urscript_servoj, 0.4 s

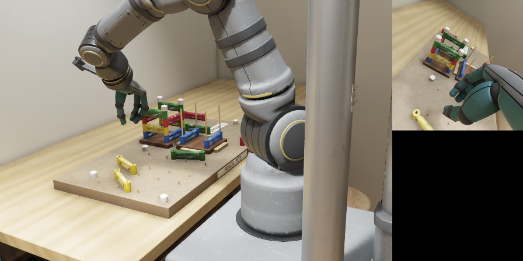R joints 126 -18 121 109 -26 57 117, 466 -98 946, 25 -2 -97, -20 -98 -3, 16, tips 13 25 104, 17 54 105, 4 54 105. Torso joints 477. Base. Camera -195 656 1230, 51 -80 -31, -85 -52 -5
servoj([2.2058, -0.3103, 2.1170, 1.8996, -0.4562, 0.9940, 2.0445])
rq_move(204)
set_thumb([0.013, 0.025, 0.104])
set_index([0.017, 0.054, 0.105])
set_middle([0.004, 0.054, 0.105])
set_torso([0.477])
set_base([0.000, 0.000, 0.0000])

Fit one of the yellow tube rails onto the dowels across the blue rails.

servoj([2.2563, -0.4504, 2.1703, 1.8348, -0.3101, 1.0554, 2.1980])
rq_move(203)
set_base([0.000, 0.000, -0.0001])
